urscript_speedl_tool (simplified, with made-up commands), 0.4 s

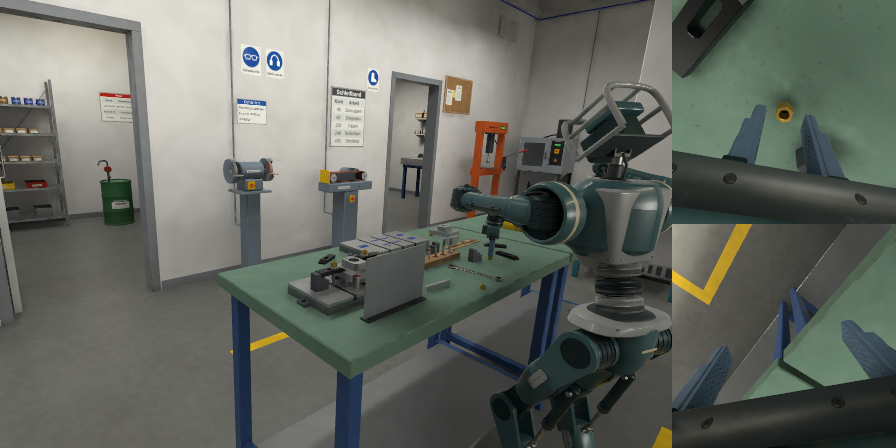R 1053 308 1537, 0 100 0, -100 0 -1, 110. L 670 469 1564, 0 100 0, -42 0 -91, 36. Base. Camera 502, 1 23 97, 100 -3 0

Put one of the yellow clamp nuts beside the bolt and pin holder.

right: speedl(in_tool([0.000, 0.000, 0.000, 0.00, 0.00, 0.00]), a=5)
right: rq_move(0)
left: speedl(in_tool([0.001, -0.002, 0.038, 0.00, 0.00, -0.10]), a=5)
left: rq_move(171)
set_base([0.000, 0.000, 0.000])
